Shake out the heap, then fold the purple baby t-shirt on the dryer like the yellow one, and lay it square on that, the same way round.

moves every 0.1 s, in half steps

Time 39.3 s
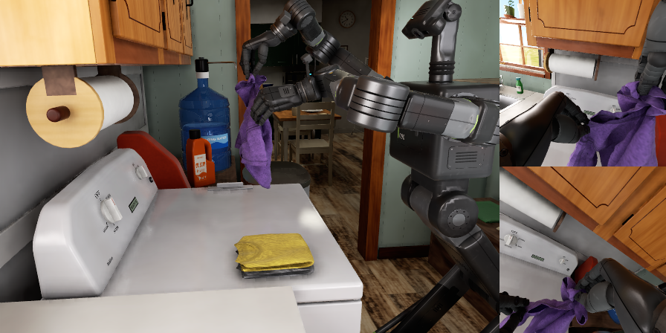C516 R500510541480598505405479522000t516539624i522552626m503550625r488547621l473549610e566488602 L504535519444565551580527554000t514459625i521449626m502451626r488453622l472451609e561521432

R508502506500478500500 L507482488480520499500e520476473
R510502507500478500500 L507482488480520497500
R509502509500480500500e498522530 L507482490482520497500
R507504508500480500500 L505482490482520499500
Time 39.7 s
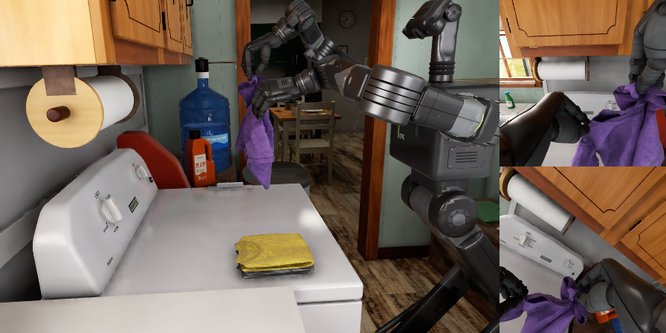C516 R502511542479598502402479507000t516539624i522552626m503550625r488547621l473549610e566492609 L505532517452573549587532537000t514459625i521448626m502451626r488453622l472451609e565517427

R508504506500480500500 L505482490480520499500
R508502506500480500500 L505480488480520499500
R510502507500480500500 L507480490482520499500
R510504505500478500500 L507480490482520499500
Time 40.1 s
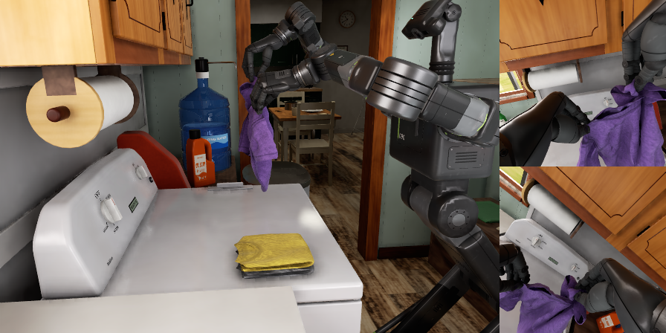C516 R503512543479598498403479492000t516539624i522552626m503550625r488547621l473549610e566495614 L506529515460580544592535519000t514459625i521448626m502451626r488453622l472451609e569514423

R508504504500478500500 L506480492482520499500
R508504504500480500500 L506482492482520497500
R508504504500480500500 L506480492480520497500
R508504504500480500500 L504480494480520499500
